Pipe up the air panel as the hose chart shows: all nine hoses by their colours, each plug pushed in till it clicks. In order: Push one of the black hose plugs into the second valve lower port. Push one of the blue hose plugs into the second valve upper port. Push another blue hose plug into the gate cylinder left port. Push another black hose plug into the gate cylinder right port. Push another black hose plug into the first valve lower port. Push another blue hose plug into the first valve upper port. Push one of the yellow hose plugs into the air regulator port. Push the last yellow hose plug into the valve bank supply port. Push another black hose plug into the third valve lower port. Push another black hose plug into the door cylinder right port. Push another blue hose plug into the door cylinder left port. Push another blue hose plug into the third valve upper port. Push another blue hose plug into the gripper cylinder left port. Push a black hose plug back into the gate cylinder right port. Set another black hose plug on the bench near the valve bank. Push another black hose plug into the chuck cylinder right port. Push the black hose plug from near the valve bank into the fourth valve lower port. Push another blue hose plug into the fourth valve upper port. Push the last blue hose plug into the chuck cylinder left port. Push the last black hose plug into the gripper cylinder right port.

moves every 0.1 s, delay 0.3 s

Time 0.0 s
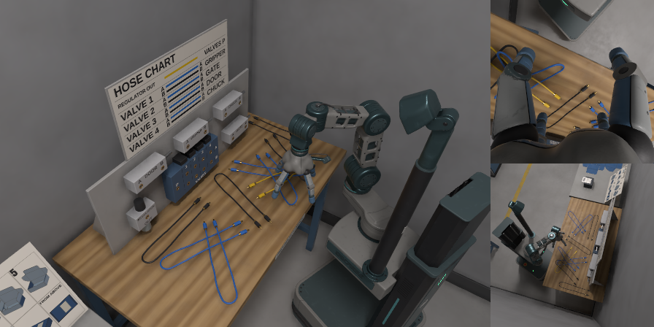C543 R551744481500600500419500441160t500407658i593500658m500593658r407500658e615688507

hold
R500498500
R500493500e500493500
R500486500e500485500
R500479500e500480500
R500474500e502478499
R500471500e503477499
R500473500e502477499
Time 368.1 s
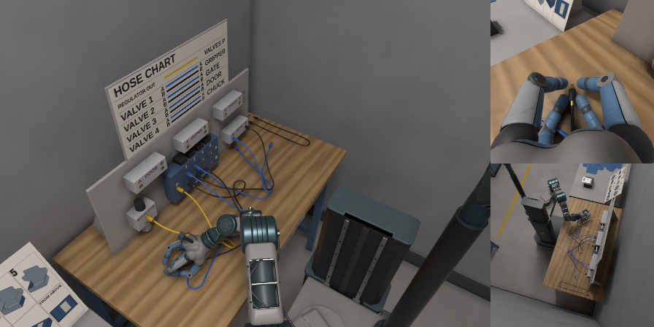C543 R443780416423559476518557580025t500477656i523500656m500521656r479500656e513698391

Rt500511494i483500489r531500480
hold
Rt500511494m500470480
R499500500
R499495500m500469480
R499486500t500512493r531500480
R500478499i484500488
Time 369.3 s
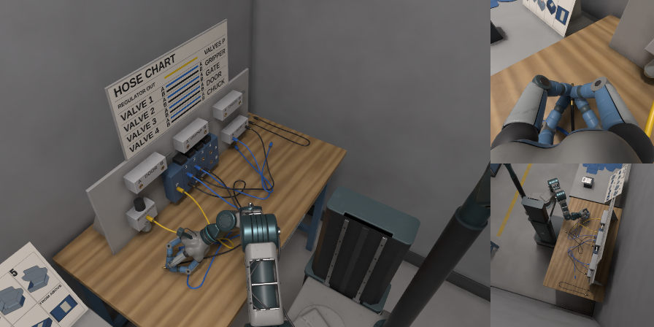C543 R443771416423559476518557580010t500489651i506500649m500518655r482500655e514691388

hold
hold
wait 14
R500493504500502499500
R501484509500505499500
R502471516500510499500
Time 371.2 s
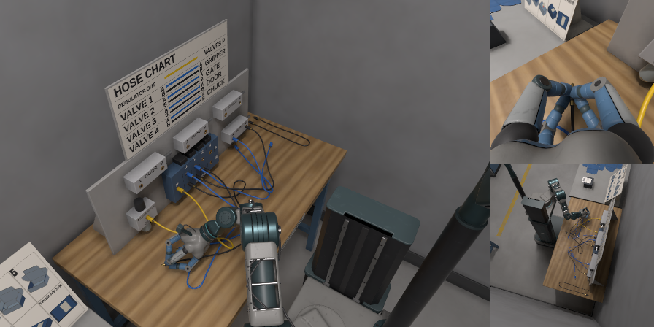C543 R443770416423559476518557580010t500489651i505500649m500518655r482500655e514691388

R503461522500514499500
R504456525500515499500
R504456528501516498500e503477481
R505458532500517498500
R505460534500517499500
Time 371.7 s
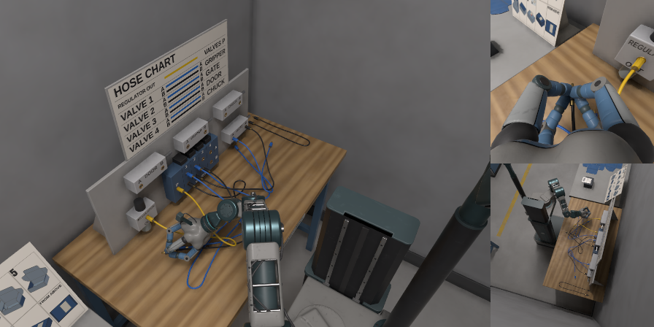C543 R444756424421560489532557576010t500489651i505500649m500518655r482500655e515680382

R506461538500517498500
R507462538500517498500
R507463537500517498500
R507464537500518499500
R506465537500518499500
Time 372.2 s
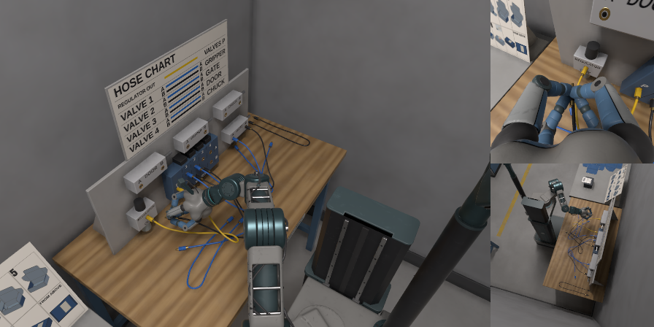C543 R447732445424563515558555560010t500489651i505500649m500518655r482500655e515670376

R503468536500516498500
R494479532500514498500
R486492526500511499500
R483500517501506500500
R486503510
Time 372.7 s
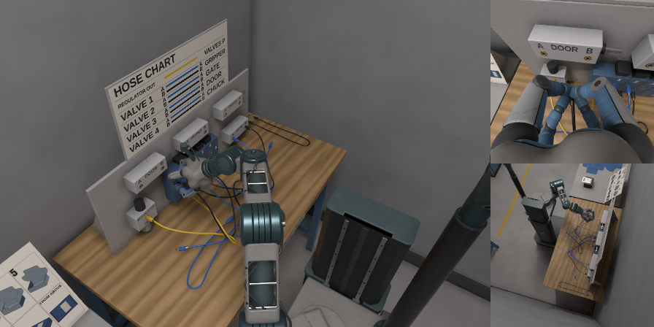C543 R450716463433566535574554541010t500489651i505500649m500518655r482500655e511667377

R492503505
hold
hold
hold
hold
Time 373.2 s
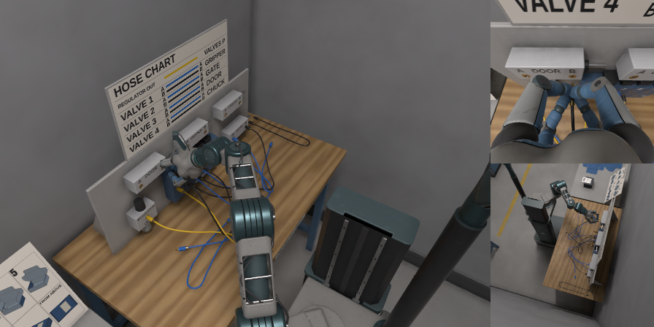C543 R443716471436566540577553535010t500489651i505500649m500517655r482500655e508668380

hold
hold
hold
hold
Rr531500479
hold
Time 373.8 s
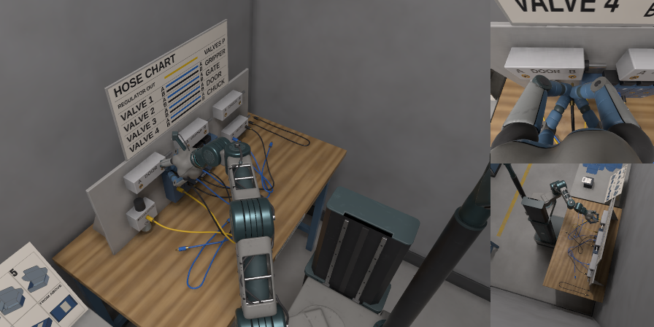C543 R443716470436565540577553535010t500489651i505500649m500517655r483500655e508668380

hold
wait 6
R496499502500500501500
R493499504501501502500
R492500505
R494500503
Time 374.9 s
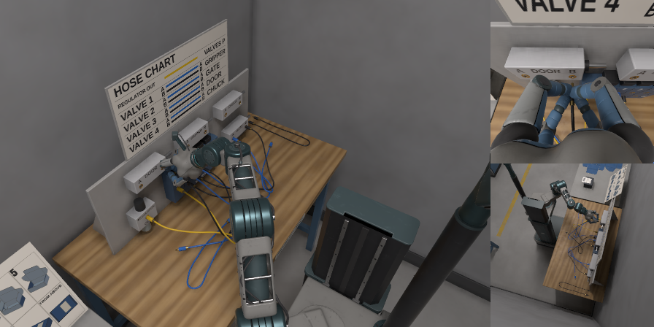C543 R443716471436565540577554535010t500489651i505500649m500517655r483500655e508669381

R496501503
R497503502
R498502502
R497502502501500501500
R496501503503500505500e502505499
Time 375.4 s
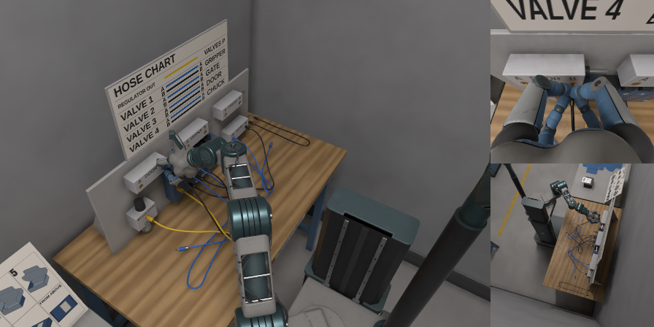C543 R440716473435564541576554535009t500489651i505500649m500517655r483500655e506670382

R495500503505500508500e504508497
R492499504506500508500e502506499
R489499506505500507500
R488499506r529500480
R488496505
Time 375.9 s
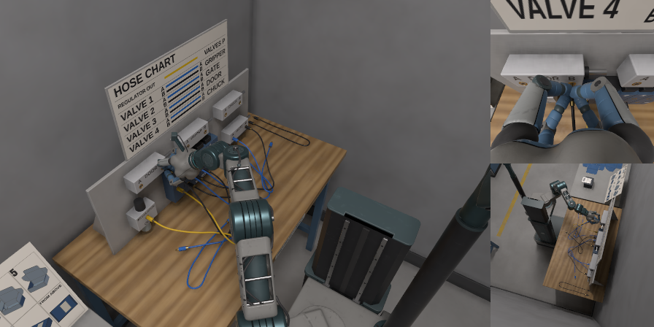C543 R440716473430557544572559538007t500489651i505500649m500515654r484500654e508671381

R491496504
R494497502
R497497500
R499497499
hold
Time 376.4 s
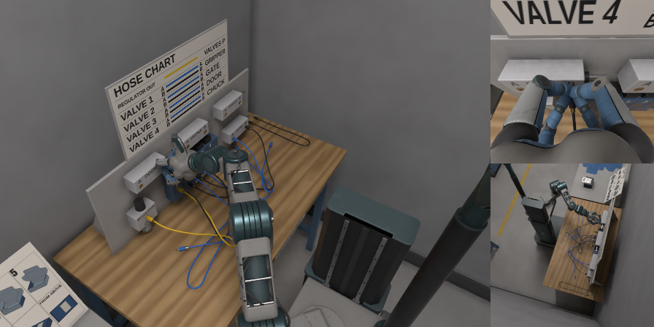C543 R438717475429554545570560539007t500489651i505500649m500515654r484500654e507672382

R499497499
hold
hold
R499498500501499501500
hold
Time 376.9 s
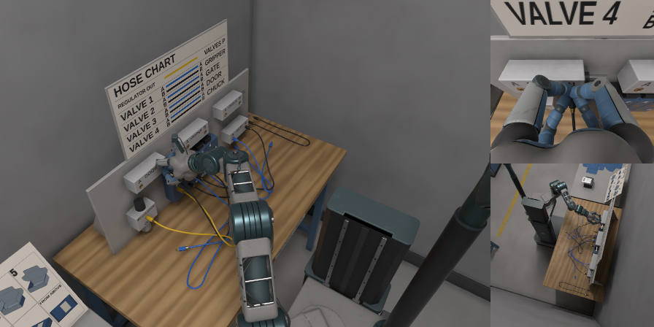C543 R438717474429553546570560539008t500489651i505500649m500515654r485500654e508672381

hold
hold
hold
R501499498
R504499497
R506499496
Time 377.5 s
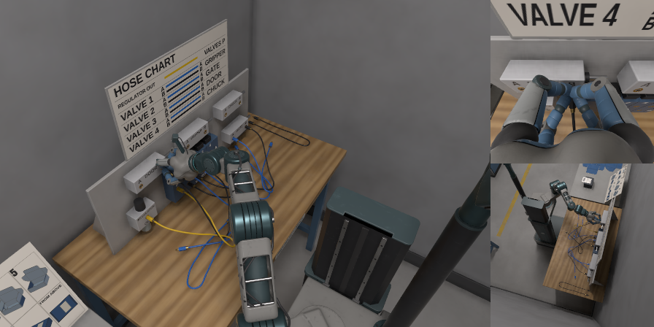C543 R438716474428553545569560540008t500489651i505500649m500515654r485500654e508672381

R506500496
R504500497
hold
hold
hold
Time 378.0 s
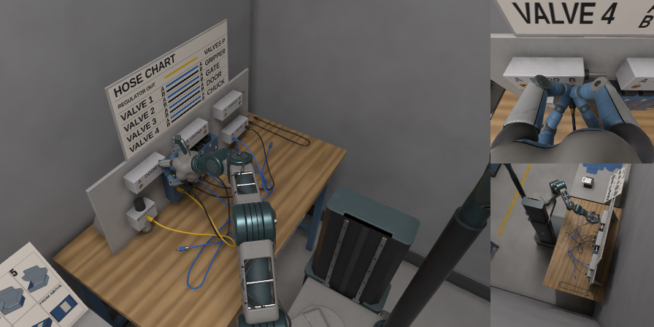C543 R440716472428552546569560540008t500489651i505500649m500515654r485500654e509671379

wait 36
R506492496
R512484492500499500500
R518478486500495500500
R518480482499491499500
R511499476499488499500
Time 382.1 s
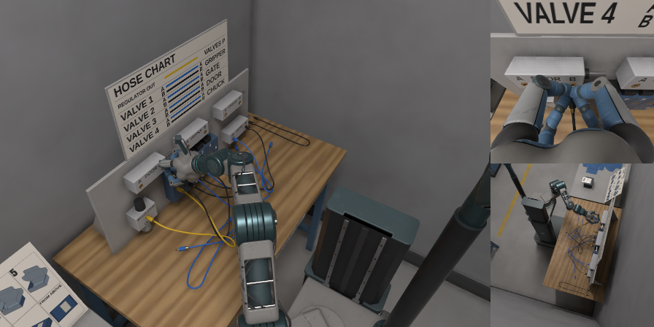C543 R442714471428552545569560540008t500489651i505500649m500515654r485500654e511669377

R502519470499486499500
R496532465499484499500
R495536464499484498500
R495538463499484498500
R495538463500484499500
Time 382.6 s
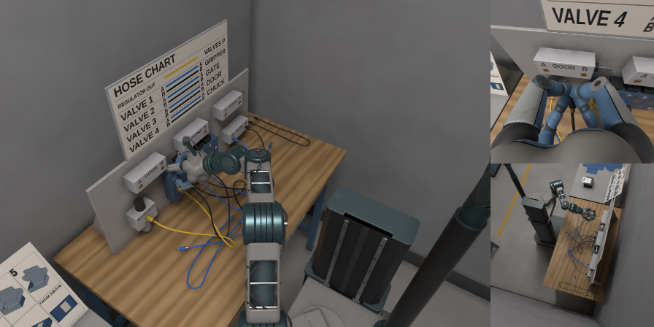C543 R447714458421554531561560552008t500489651i505500649m500515654r485500654e515669377

R496538464500484499500e503515505
R496537464499484498500
R497537464499484498500
R497537466500485498500
R497539469500485498500
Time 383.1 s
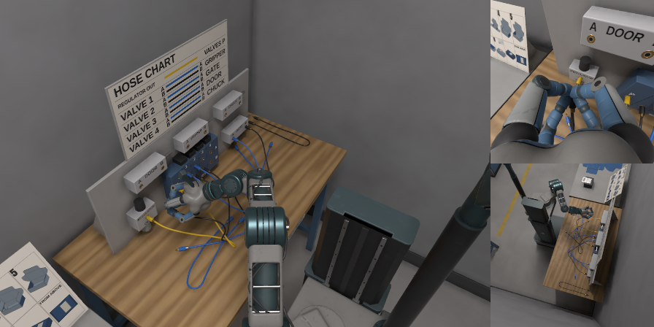C543 R444736436417556504543558569008t500489651i505500649m500515654r485500654e516675378

R498540473500485499500
R498544479499486499500
R499546483500488499500
R500545487500493499500e497529511
R500541492500497499500
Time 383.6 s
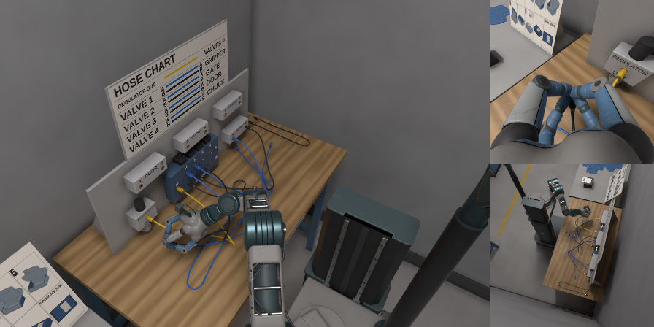C543 R442756421420558484525557578008t500489651i505500649m500515654r485500654e515685384

R500532496
R500523499t500512493m500472481r528500481
R501512500t500506497i492500495m500480488r520500488
R501503500t500493503i509500504m500498498r502500498
R500493500t500484506i522500508m500512503r489500503
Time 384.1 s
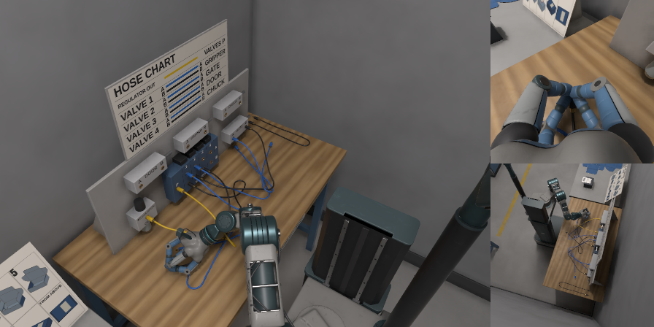C543 R442778416423559476518557580008t500489651i505500649m500515654r485500654e513696389

R500483500t500484505i522500507m500514503r486500503
R500476500t500490503i516500505m500513504
R500476500m500506502
R500485500r498500501
hold
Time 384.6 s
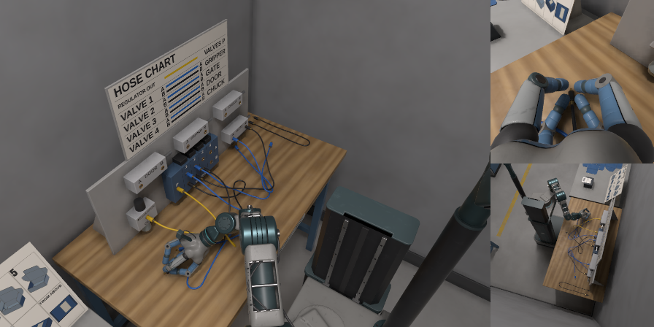C543 R442774415423559476519557580033t500473657i524500656m500525656r475500656e514693388

hold
hold
hold
R500493500501500498500
R500487499501499495500
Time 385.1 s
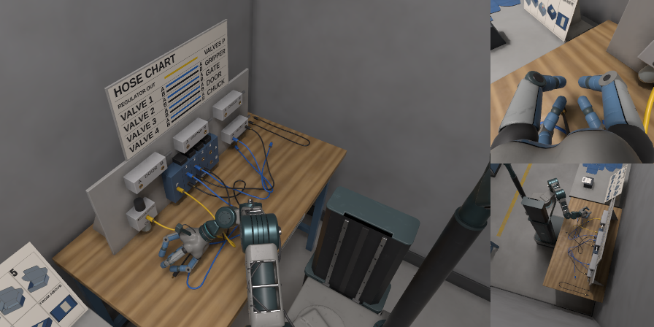C543 R442769416423559476519557580038t500472657i528500657m500529658r471500658e514690387

R499482497503497492500
R499482495504495490500
R499487491505492489500
R498493488506490488500
R497496487506489488500
